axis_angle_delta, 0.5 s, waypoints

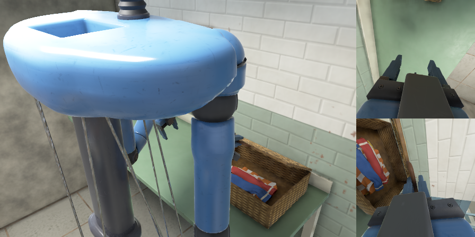R 458 -52 1147, 95 -4 -31, 31 -1 95, 17. L 424 337 1042, 34 0 -94, -94 0 -34, 71. Base. Camera -385 -594 1772, 60 65 -47, 72 -69 -3

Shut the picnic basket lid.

right position: -0.6 0.1 -1.0; gripper: 1.7
left position: 0.0 0.0 0.0
base: 0.0 0.1 0.0
